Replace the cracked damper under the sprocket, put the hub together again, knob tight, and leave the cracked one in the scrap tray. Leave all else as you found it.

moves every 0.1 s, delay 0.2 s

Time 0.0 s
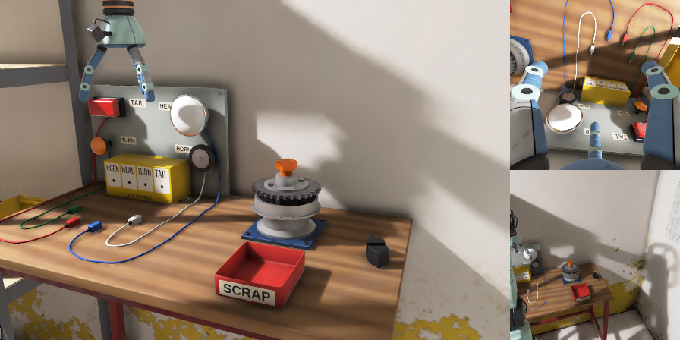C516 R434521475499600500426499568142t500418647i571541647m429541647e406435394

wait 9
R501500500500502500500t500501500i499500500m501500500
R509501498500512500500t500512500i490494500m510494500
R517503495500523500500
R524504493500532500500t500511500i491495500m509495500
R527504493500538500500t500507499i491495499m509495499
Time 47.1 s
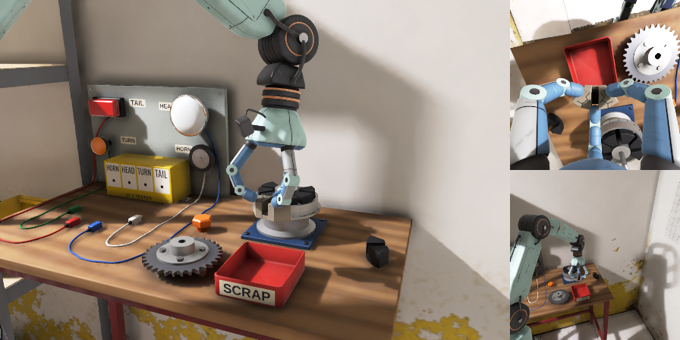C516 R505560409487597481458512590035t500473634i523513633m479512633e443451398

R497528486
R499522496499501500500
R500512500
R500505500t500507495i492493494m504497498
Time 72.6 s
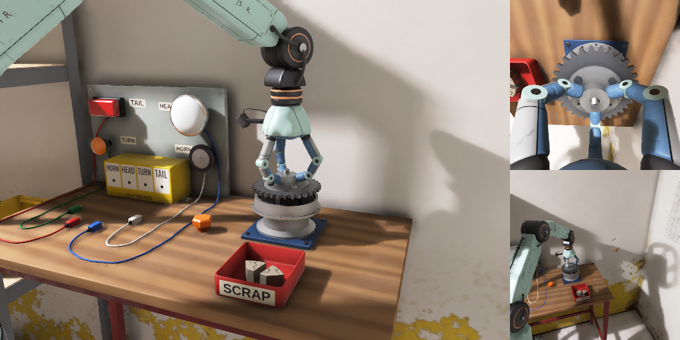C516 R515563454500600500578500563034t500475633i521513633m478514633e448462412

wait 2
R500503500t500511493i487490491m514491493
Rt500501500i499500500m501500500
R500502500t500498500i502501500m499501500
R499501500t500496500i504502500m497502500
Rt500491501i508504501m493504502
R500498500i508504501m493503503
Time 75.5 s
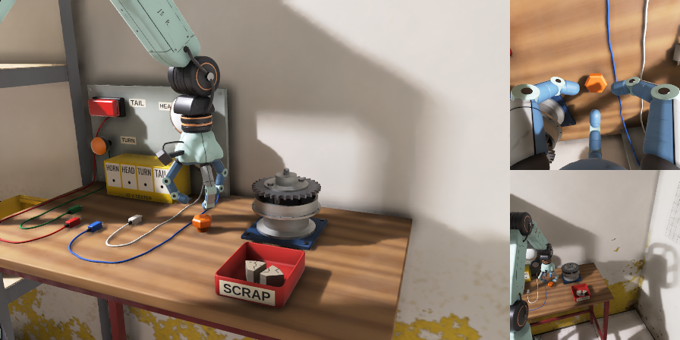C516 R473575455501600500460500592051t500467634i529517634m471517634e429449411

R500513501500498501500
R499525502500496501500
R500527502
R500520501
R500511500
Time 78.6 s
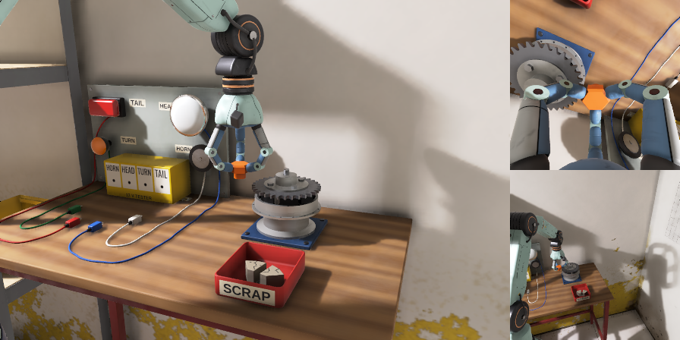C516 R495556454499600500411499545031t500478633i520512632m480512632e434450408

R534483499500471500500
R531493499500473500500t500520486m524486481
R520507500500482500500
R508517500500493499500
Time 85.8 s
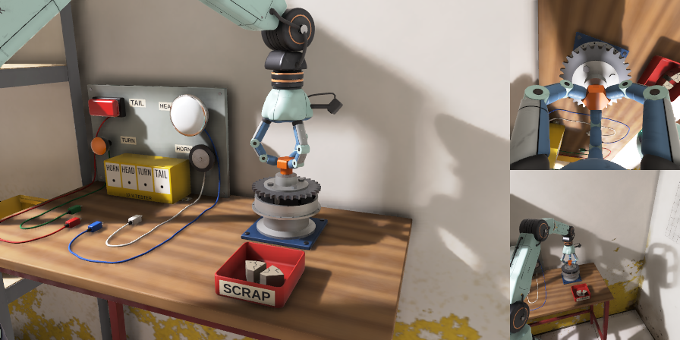C516 R515555454500600501437500422031t500478632i520513632m480513632e446460410

hold
R500500500
hold
hold
hold
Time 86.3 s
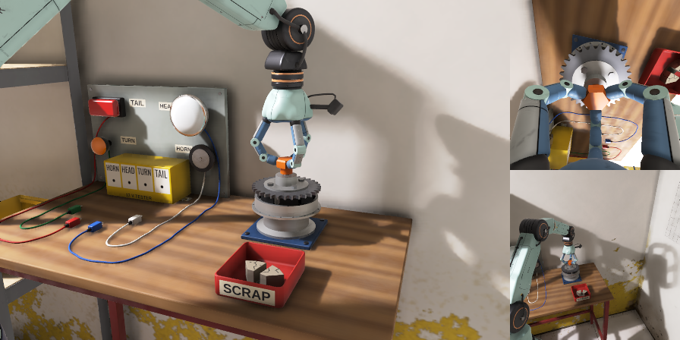C516 R515555454500600501433500425031t500478632i520513632m480513632e446460410

R501501501t500512493i483490489m516490490
Rt500502499i496498499m503498499
R500502501t500498500i501501500m499501500
Rt500496500i503502500m497502500
Rt500492501i506503500m494503500
Rt500491501i506502500m493502500
Rt500495500m495501500
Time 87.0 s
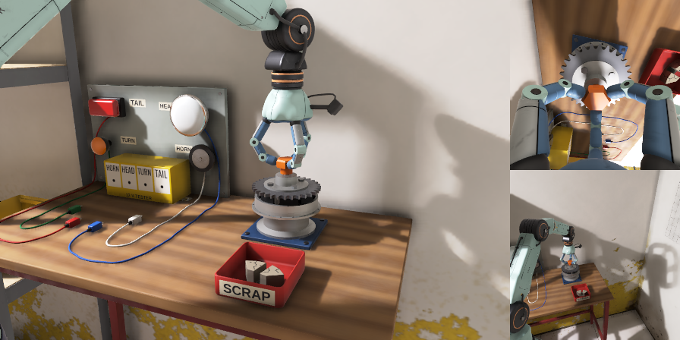C516 R515555454500600501433500425036t500475632i523515632m478515632e446460410

Ri502500500m498500500
hold
hold
R500500500500491500500
R500500500500469500500
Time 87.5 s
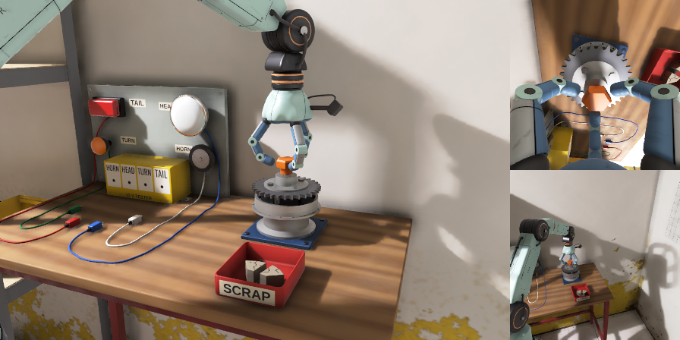C516 R515556454500600501433500425047t500469633i527516632m473516632e446460410

R500500500500450500500
R500500500500442500500
R500500500500442500500
R500500500500441500500
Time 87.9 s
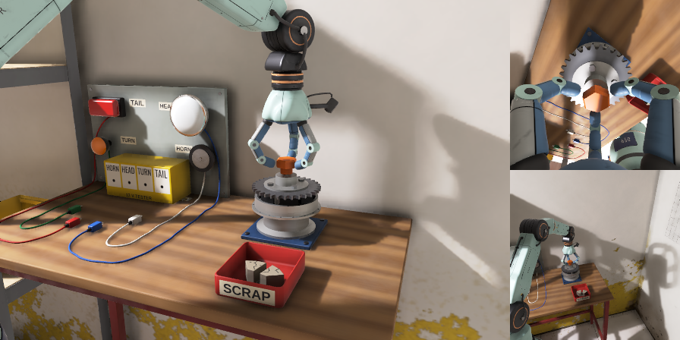C516 R515556454500600501490501400047t500469632i528516632m473516632e446460410

R500500499500442500500
R500500499500442500500
R500500500500442500500
R500500500500441500500
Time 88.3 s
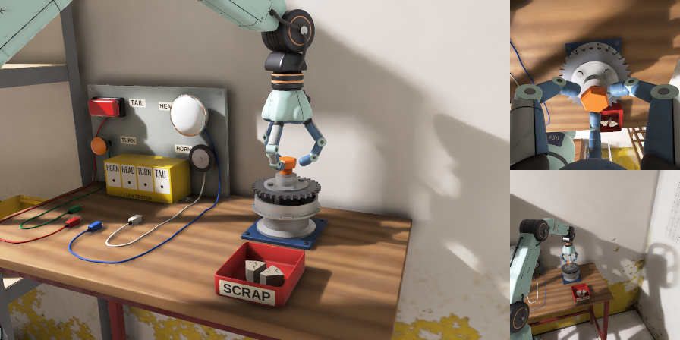C516 R515556454500600501561501421047t500469632i528516632m473516632e446460410

R500500500500441500500
R500499500499441500500
R500499500499441500500
R500500500500441500500
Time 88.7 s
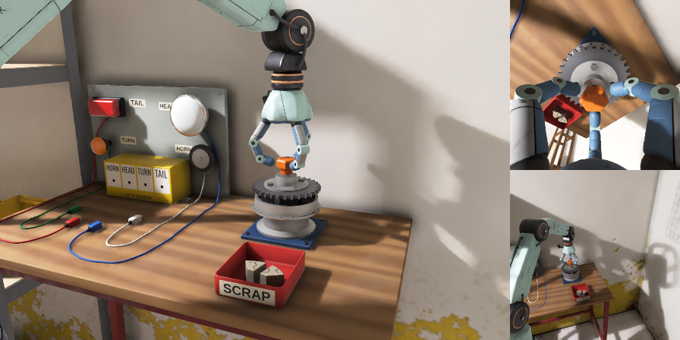C516 R515555454500600500600500508047t500469632i528516632m473516632e446460410

R500500500500442500500
R500500500500442500500
R500500500500441500500
R500500500499441500500
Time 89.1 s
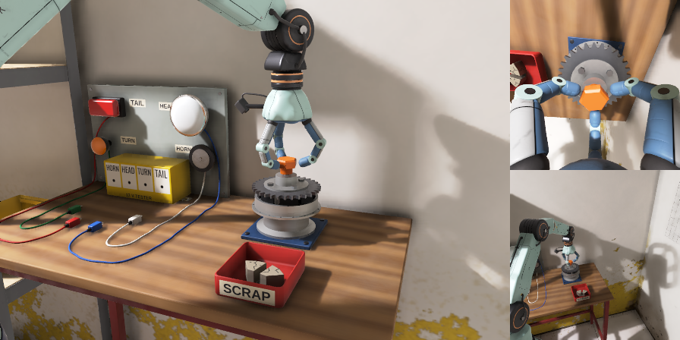C516 R515555454500600500567500575047t500469632i528516632m473516632e446460410

R500500500499442500500
R500500500500441500500
R500500500500441500500
R500500500499441500500
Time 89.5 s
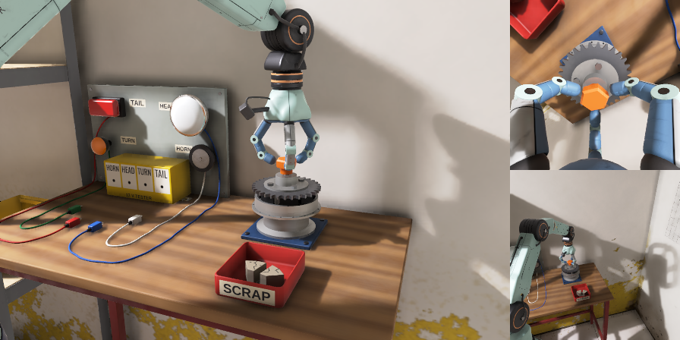C516 R515555454500600500485500599047t500469632i528516632m473516632e446460410

R500500500499440500500t500508500i492495500m508495500
R500500500500442500500t500511500i490494500m510494500
R500500500500451500500t500512500i490494500m510494500
R500500500500473500500t500502498i497498497m502499498
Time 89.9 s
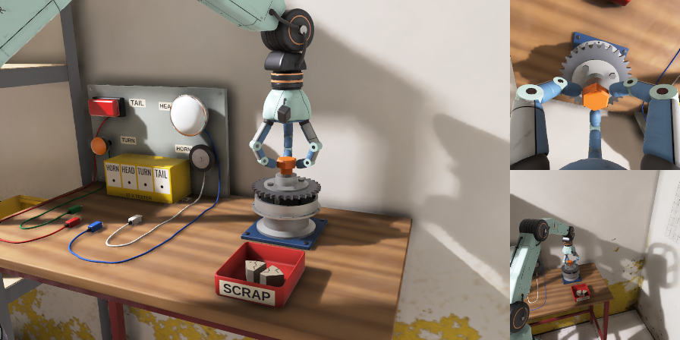C516 R515555454500600500414500552040t500473633i525514633m476514632e446460410

R499500500500491500500t500507494i489493491m510494492
Rt500511490i483489485m516491486
R500500500500509500500t500511492i485490488m516492488
R500499500500532500500t500514493i483489489m517491489
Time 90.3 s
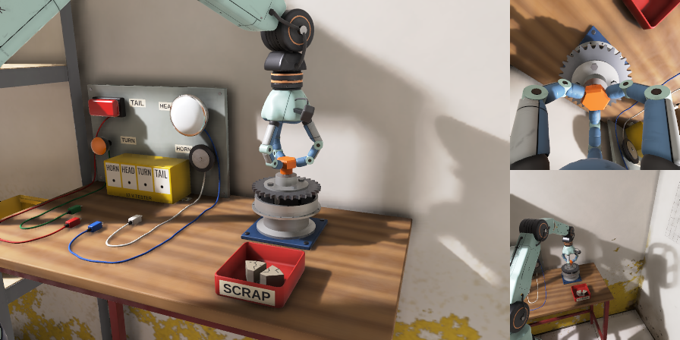C516 R515556454500600501402500519032t500476632i521513632m479511632e446460410

R500499501500551500500
R500499501500558500500t500515492i482488488m519491488
R500499501500559500500t500517490i480486485m521490485
R500499501500559500500t500519489i478485483m523488483
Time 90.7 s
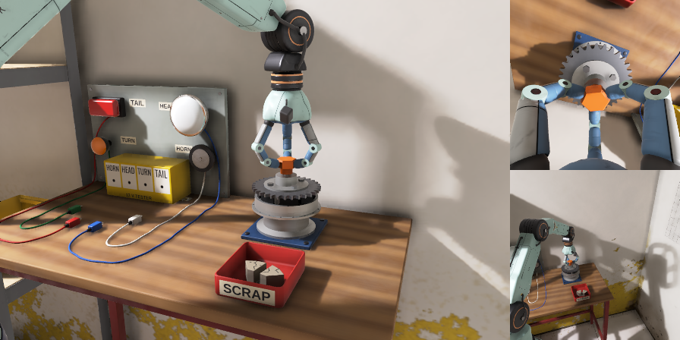C516 R515556454500600500425500566032t500476632i521513632m479511631e446460410

R500499501501558500500t500519488i477484482m524488482
R500499501501558500500i477484481
R500499501500559500500i478484481m525489481
R500499501500558500500
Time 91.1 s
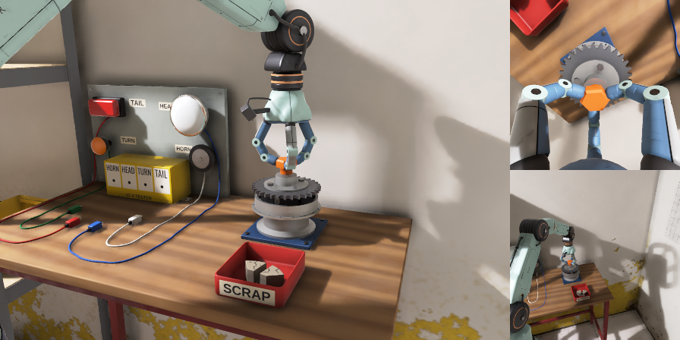C516 R515556454500600500502500600031t500476632i520513632m479510632e446460410

R500499501501558500500
R500499501501559499500
R500499501500560499500
R500499501500559500500
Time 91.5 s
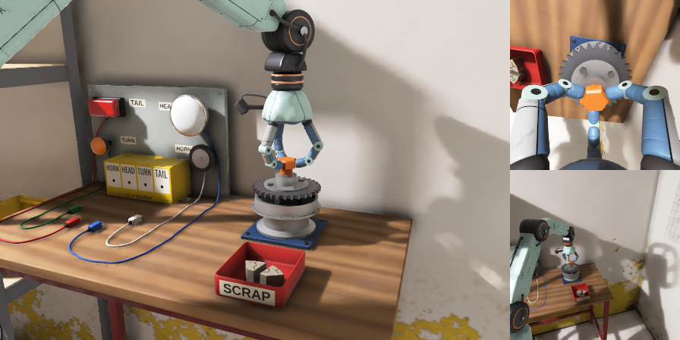C516 R515556454500600500584500554031t500476632i519513632m478510632e446460410

R500499501501558500500i479483482m526490481
R500499501501558499500
R500499501500559499500
R500499501500559500500i480482481
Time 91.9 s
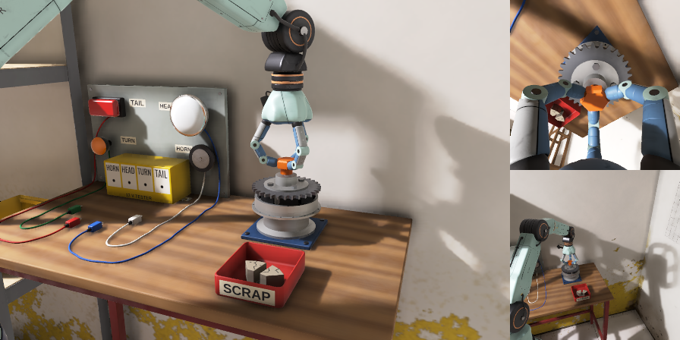C516 R515556454500600500598501480031t500476632i519513632m478510632e446460410

R500499501501559500500
R500499501500559499500
R500499501500559499500
R500499501500558500500
